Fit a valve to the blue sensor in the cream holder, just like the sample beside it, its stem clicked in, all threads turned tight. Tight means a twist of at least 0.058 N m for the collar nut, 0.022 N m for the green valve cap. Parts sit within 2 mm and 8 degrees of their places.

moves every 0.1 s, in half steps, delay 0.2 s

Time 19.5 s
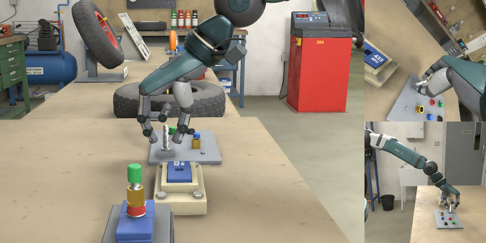C516 R492552410500600507400500507009t515530625i516564625m506544575e601465395

Rt500505500
Rt500505500i500495500
Rt500505500i501495500
Rt500502499i500498499
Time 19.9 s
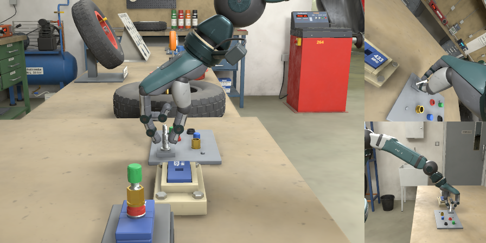C516 R492552410500600507400500507000t515536625i516559625m506544575e601465395

Rt501505498i501495498m500500498
Rt501510496i501492496m500500497
R500498500t501511496i501490497
R500496500m500500497
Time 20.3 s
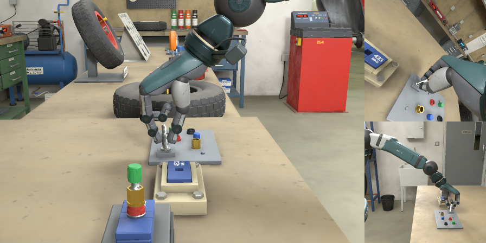C516 R492552410500600507400500507000t515537624i516558625m506544574e601465395

R500492500i502491497m500500497
R500488500m500500497
R500478496i502490496m500500497
R502464490498500500500
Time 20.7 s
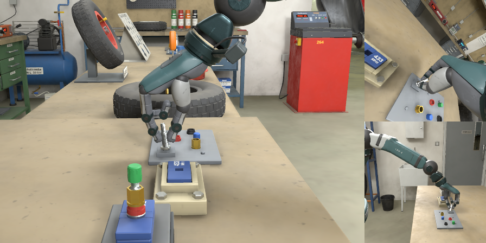C516 R492551410500600507400500507000t515538624i516558625m506544570e602465395

R508460468496500500500m500500497
R512470436492498500500
R516484410490498500500t502510497i501491497m500500497
R518492400488498500500
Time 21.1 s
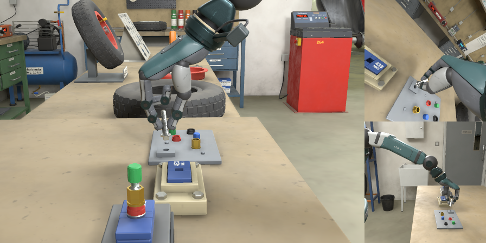C516 R493544405500600505400500507000t515538624i516557625m506544567e606463393

R518496406488498500500m500500497
R514502420490498500500
R510504436492500500500
R508502452494500500500
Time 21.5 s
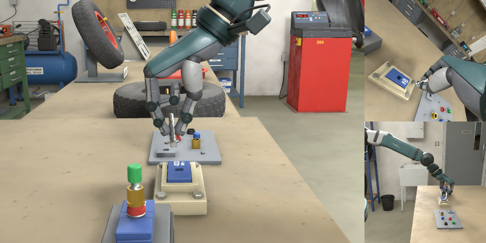C516 R497542386500600497400500505000t515538624i516557625m507544564e609461389

R506500470496500500500
hold
hold
hold
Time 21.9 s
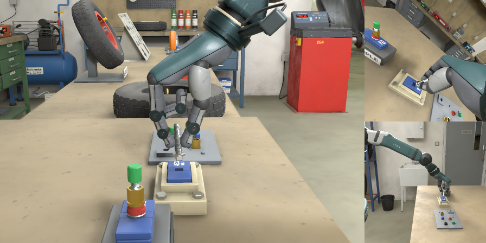C516 R498543378500600493400500505000t515538624i516557625m507544563e610461387

hold
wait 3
R500506502492512504500
R502512504484522508500
R502512504486518506500
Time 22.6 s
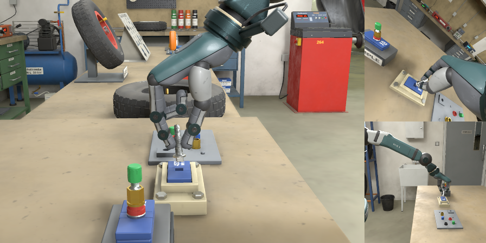C516 R498543377500600493400500505000t515538624i516557625m507544563e610460387

R502508502
R500506502
R500504502
R500504500
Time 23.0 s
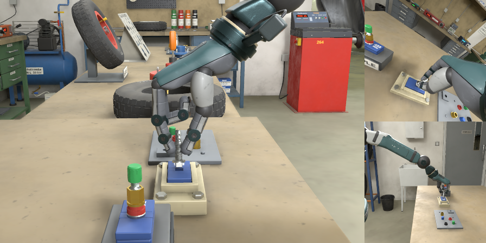C516 R498545378495599485401498516000t515538624i516557625m507544563e611460387

R500504500
R500504500
R500504500
R500506500
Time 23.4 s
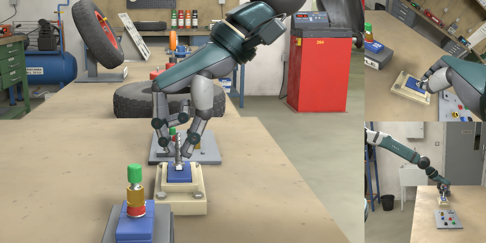C516 R498546378495599485401498516000t515538624i516557625m507544563e611460387

hold
R500504502
hold
hold
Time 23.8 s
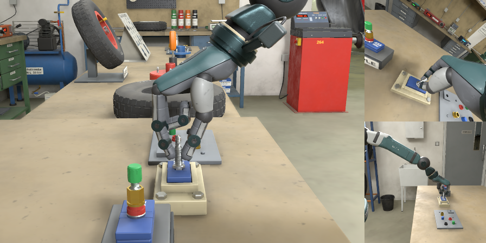C516 R498547378495599485401497516000t516538624i516557625m507544563e610460387

Rt501507498i501493498m500501500
Rt500502499i500498499
Rt500499500i500501500m500499500
Rt500497500i500503500m500499500
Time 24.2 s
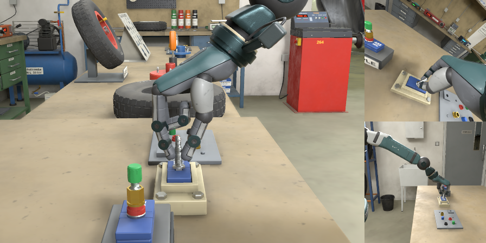C516 R498547378495599485401497516000t516537624i516558625m507545563e610460387

Rt500495500i500505500
Rt499486500i499513500m500501504
Rt499489500i499510500m500500504
Ri499506500m500500508
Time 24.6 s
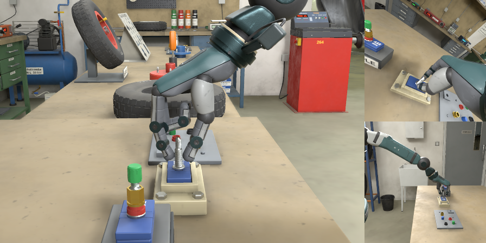C516 R498547378495599485401498516007t516532624i516564625m507544564e610460388

Rm500499507
hold
R500498500
R500486500m500500502
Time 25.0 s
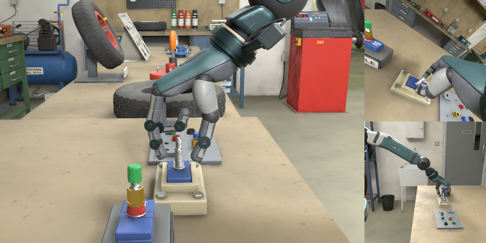C516 R498547378495599485401498516017t515524624i515570625m507543572e610460388

R500472500502498500500
R502460498504494506500
R502454496508488514500
R502462494512484518500
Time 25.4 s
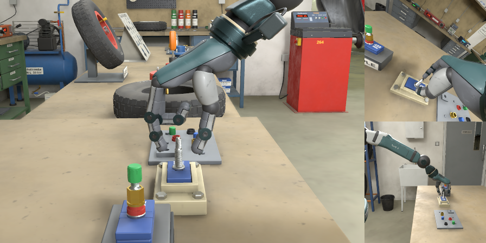C516 R498542378494599487401496514017t515524624i515570625m507543574e612460388

R502474494514482520500
R502486494514484518500
R502488494512486516500
R502492494510490512500
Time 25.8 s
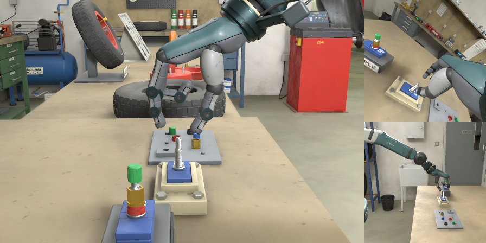C516 R498536377482598495402482501017t515524624i515570625m507543574e618458387

R502494496506494508500
hold
R500498500502498502500
hold
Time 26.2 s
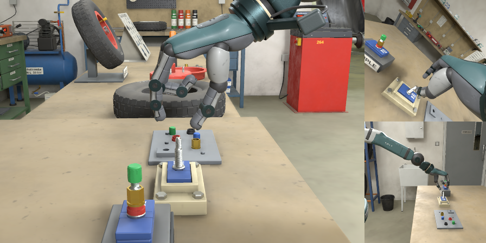C516 R498534376476597498403476495017t515524624i515570625m507543574e620457387

R500500500500500500500
Ri500501500
Rt515505500i500508501m499502504
Rt540525492i500533497m498511532
Rt551545477i503558484m496554551
